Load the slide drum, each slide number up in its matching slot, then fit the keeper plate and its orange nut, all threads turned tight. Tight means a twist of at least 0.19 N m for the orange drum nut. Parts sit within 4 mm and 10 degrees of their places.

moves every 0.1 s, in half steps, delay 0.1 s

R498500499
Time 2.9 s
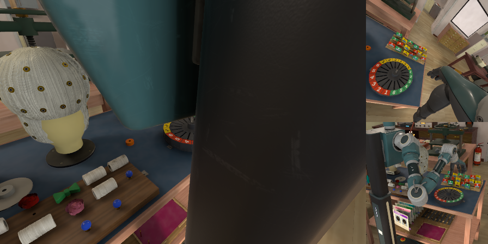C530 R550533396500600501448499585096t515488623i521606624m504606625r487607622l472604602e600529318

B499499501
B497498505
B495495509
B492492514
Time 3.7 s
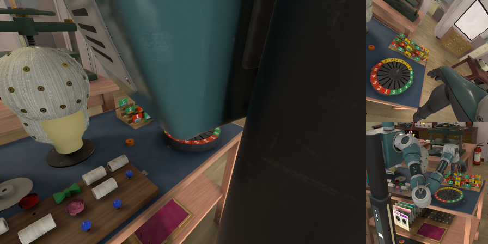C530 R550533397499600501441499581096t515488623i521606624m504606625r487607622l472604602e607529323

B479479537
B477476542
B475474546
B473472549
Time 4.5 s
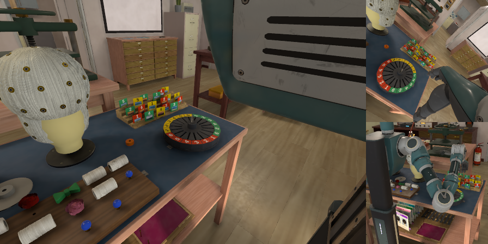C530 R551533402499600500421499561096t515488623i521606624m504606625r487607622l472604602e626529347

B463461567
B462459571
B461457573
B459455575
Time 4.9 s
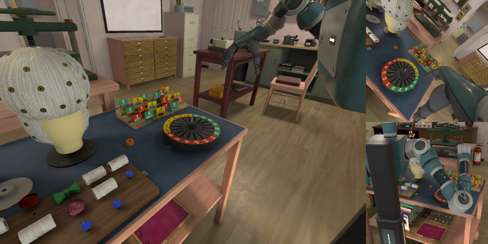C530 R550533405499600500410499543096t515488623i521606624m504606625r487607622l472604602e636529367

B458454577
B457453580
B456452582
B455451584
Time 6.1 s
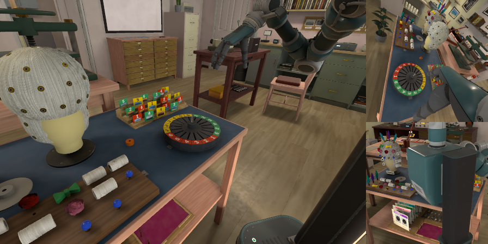C530 R545533415499600500405499469096t515488623i521606624m504606625r487607622l472604602e633529446

B453448588
B453449587
R498500499 B454450585
B455450584
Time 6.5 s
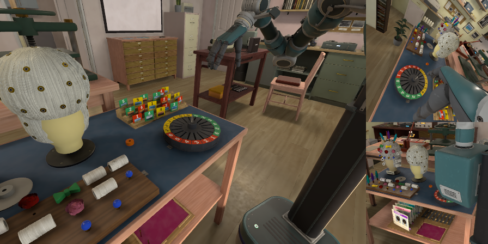C530 R541533416499600499416499445096t515488623i521606624m504606625r487607622l472604602e618529469

B456451582
B457452581
B457454579
B458455577
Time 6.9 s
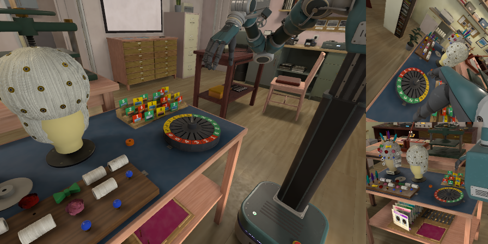C530 R537533417500600499432499427096t515488623i521606624m504606625r487607622l472604602e599529487

B460457574
B462458571
B463460568
B464462565
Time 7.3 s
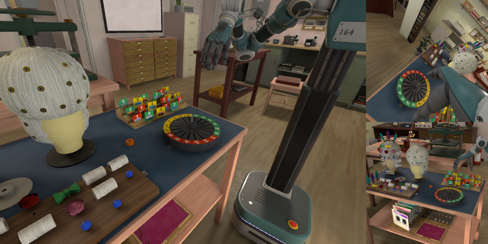C530 R534533417500600499449499414096t515488623i521606624m504606625r487607622l472604602e579529499

B466465562
B468467558
B470469554
B471470551
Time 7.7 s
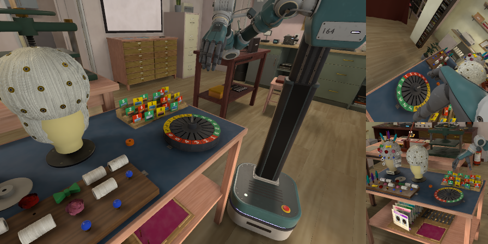C530 R531533417500600499465499406096t515488623i521606624m504606625r487607622l472604602e562529505

B473473547
B476476543
B479478538
B481480534
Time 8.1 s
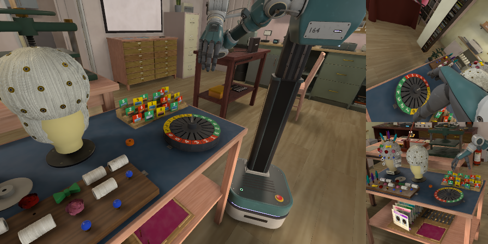C530 R530533416500600499478499403096t515488623i521606624m504606625r487607622l472604602e548529508

B483483530
B485486526
B488489521
B491491516
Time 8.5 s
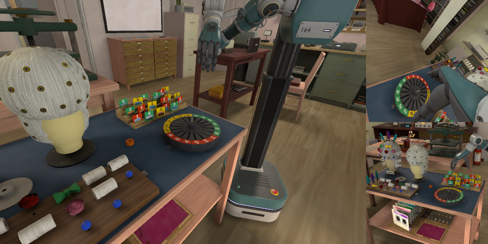C530 R528533416500600499486499401096t515488623i521606624m504606625r487607622l472604602e540529508

B494494511
B496496507
hold
hold
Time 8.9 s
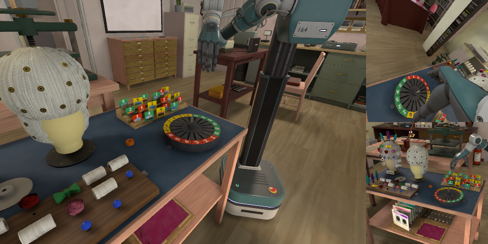C530 R528533415500600499488499401096t515488623i521606624m504606625r487607622l472604602e537529508

hold
hold
Ri499500500m500490500r500497501
Ri497500500m500466493r500476499l501488505
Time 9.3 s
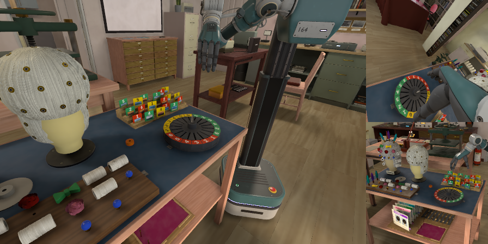C530 R528533415500600499488499401096t515488623i521606624m504605625r487606622l472604602e537529508

Ri495500500m501445471r501442481l505457504
Ri495500500m502450457r502439455l507437481
Rm502471461r502460450l505449457
Rm501491479l503476457
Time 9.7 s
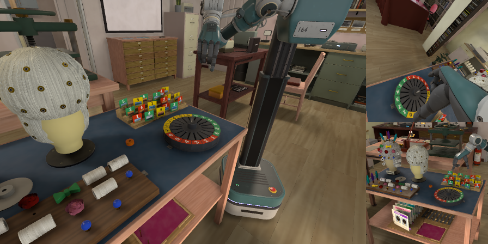C530 R528533415500600499488499401072t515488623i516605624m506545586r489541583l478541587e537529508

Rm501497492r501499488
Rm500500494r501500497l501501491
Rr501500498
Rr500500498l500501497
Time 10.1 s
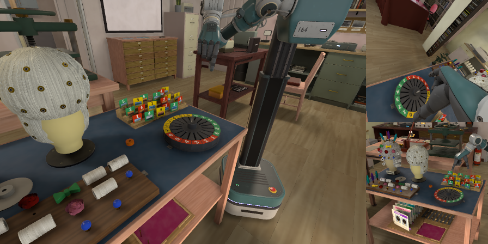C530 R528533415500600499488499401072t515488623i515605624m506544575r490540570l479539561e537529508

R502500499t500505502i500490502r500501496l500500498
R499500504t500510502i500484502l500500499
Rt500511501i500484501
R501500502t500512500i500488500r500500499
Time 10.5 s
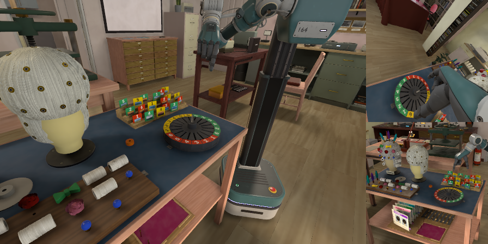C530 R528533416500600499488499401056t515496625i515591626m506544574r490541566l479539560e538529509

Rt500510500i500489500
Rt500511500i500488500
R502500499t500512500i500488500
Rt500510500i500488500
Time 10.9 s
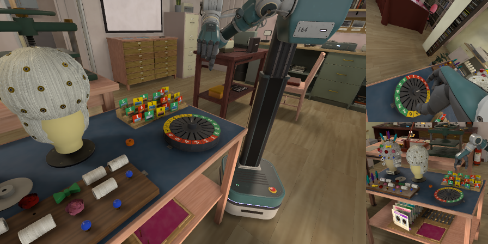C530 R528533416500600499488499401036t515509625i515577626m506544574r490540566l479539560e538529509

Rt500510500i500488500
R504500499t500509500i500488500
Rt500509500i500494500
Rt500511500i500496500
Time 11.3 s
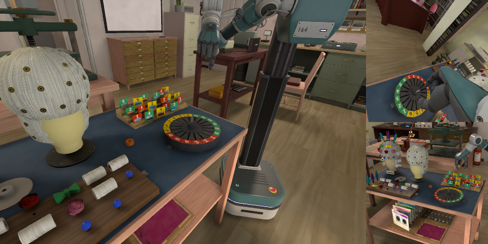C530 R528533416500600499488499401018t515521625i515564626m506544574r490540566l479539560e538529509

hold
Rt500508498i501489497m500500499r500500499l500500499
Rt500502500i500499500m500499500r499500500l501500500
R501500498t500504499i500496499m500499500l501500500
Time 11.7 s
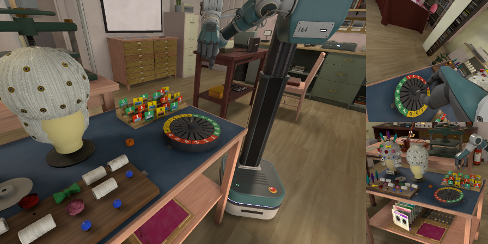C530 R528533416500600499488499401006t515530624i516558625m506543574r490540566l479539559e538529509

R503500495501498502500t501513496i502490496m500500498r500500498l500500498
R501502489499496504500t500502500i500503500m500501500r501500500l500500501
R502504483500494506500l500500501
R503504479500492508500r500500501l500500501
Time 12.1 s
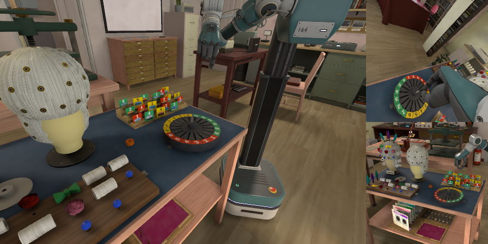C530 R528534414497600499490499400001t515535623i516558624m506544574r491540565l479539560e537528508

R504506474499490511500i499504501
R504508470499488513500m500499500
R505510465500486515500e478498479
R506510461498482517500e479498475
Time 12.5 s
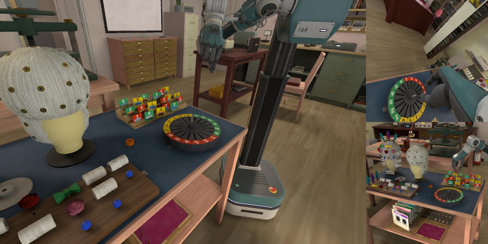C530 R528536408489599498499498400005t515532624i516562625m506544574r490540566l478539560e532527504

R507510457497480521500e476494473
R511512454498478523500e472488472
R512512451498476525500e470486471
R514514451499474527500e467484469
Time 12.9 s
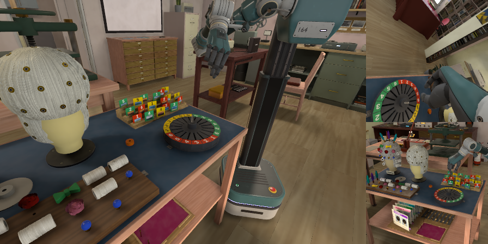C530 R529538398473596494516498401005t515532624i516562625m506543574r490540566l478539560e526525498

R518514450497472530500e467484467
R520514449496468532500e469480467
R522514451497466536500e469476467
R525516452498464538500
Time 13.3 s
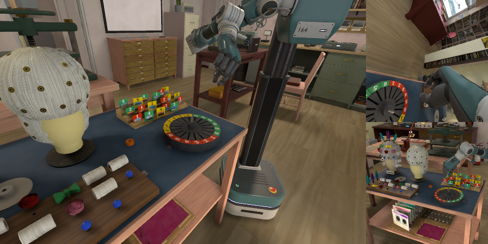C530 R532541387453587484538504407005t515532624i516562625m506543574r490540566l478539560e518520490

R528516456496460540500
R529518459497458542500
R530520465497456544500
R530522471499454544500e469454467
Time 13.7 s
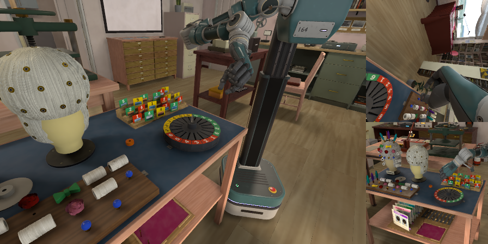C530 R536544377436568465561518422005t515532624i516562625m506543574r490540566l478539560e511513481

R531524477500452546500e469448467
R531526486500450548500e471444468
R530528494500448548500e474438472
R528530505502446547500e476434473
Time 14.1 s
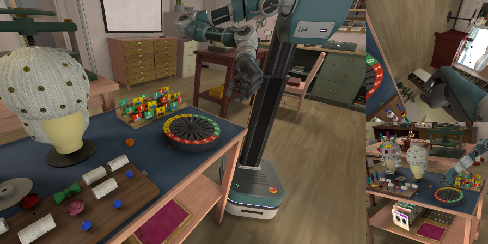C530 R542549373433544441574542448005t515532624i516562625m506543574r490540566l478539560e505502474

R522534515504444548500e480430472
R507528513502434564500e480416470
R481512499498416587500
R461496485496402609500
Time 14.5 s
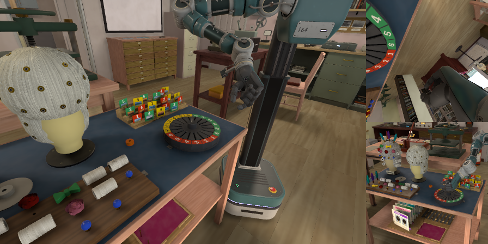C530 R543553373456516412561577483005t515532624i516562625m506543574r490540566l478539560e501486468

R457492486496394617500e497388472
R465496501498392612500e505396474
R481502522504402586500e510410489
R494510541517424547500e512430505
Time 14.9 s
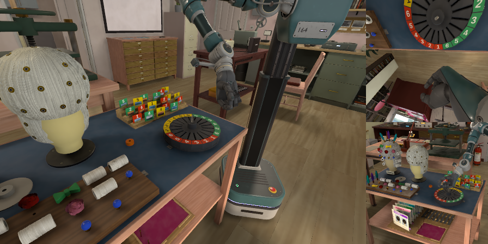C530 R539553373526505404491600503005t515532624i516562625m506543574r490540566l478539559e502464463

R491516558526446522500e513446519
R479520576533460516500
R459524589541468520500
R445524599543474522500e516466543
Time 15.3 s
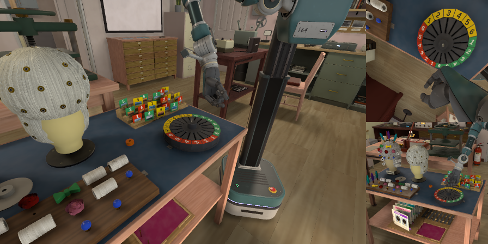C530 R534558390553533422472594520005t515532624i516562625m506543574r490540566l478539559e505452468

R431524609546482525500e517474547
R421520616548490527500e518480551
R414514622549496529500e518484553
R413508624547500529500e518488553
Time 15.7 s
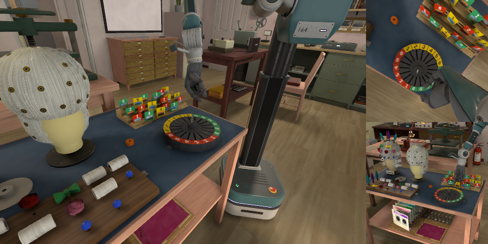C530 R516564416549567444452574547005t515532624i516562625m506543574r490540566l478539559e509446479

R413502626545504530500e519490549
R417494625543508530500e519496549
R425490623541510529500e519502549
R432486617538512527500e518504545
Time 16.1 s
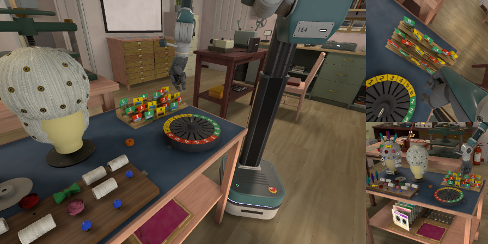C530 R496564444530590467442544569005t515532624i516562625m506543574r490540566l478539559e514444490

R440484611536514526500e515510542
R450482602533514524500e515512540
R458482594530514521500e513512534
R469482585526514520500e512514530
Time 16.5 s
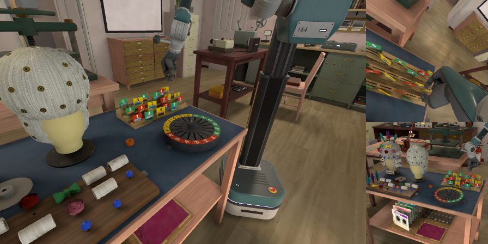C530 R483560468511599488445516582005t515532624i516562625m506543574r490540566l478539559e518445499

R474482575523512517500e509514525
R481484563521510515500e508514523
R485486554518508514500e507514519
R491490544513508511500e506512515
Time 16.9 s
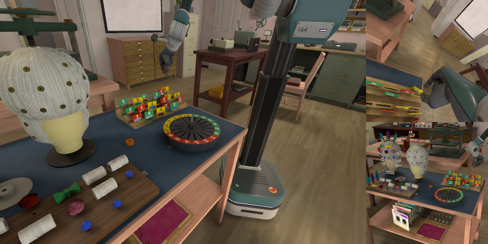C530 R478557483499600503451497587005t515532624i516562625m506543574r490540566l478539559e521447505

R494492533510506508500e503508510
R495494520508504506500e499508504
R499496511e499506502
hold
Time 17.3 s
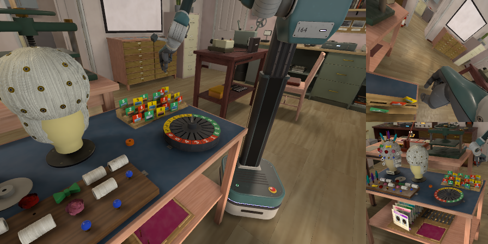C530 R476556489495599509454490588005t515532624i516562625m506543574r490540566l478539559e522448507

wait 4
R501498498
hold
R501498498
hold
hold
R503514497
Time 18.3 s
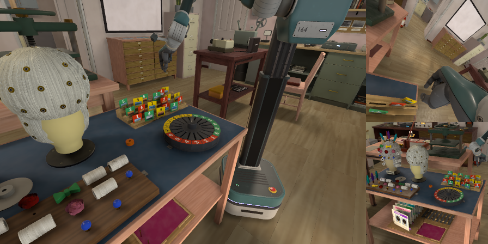C530 R476555489495599509454490588005t515532624i516562625m506543574r490540566l478539559e522448507

R503534497
R501558498
R501570498
R501560498e471538475
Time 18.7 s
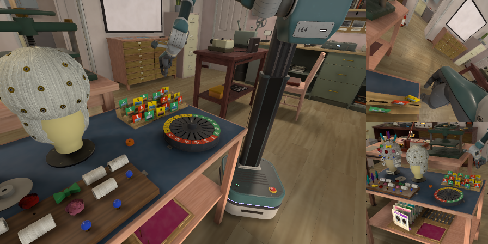C530 R476567489495599509454490588005t515532624i516562625m506543574r490540566l478539559e516454502

R503538497e481530482
R504518499e489516490
hold
hold
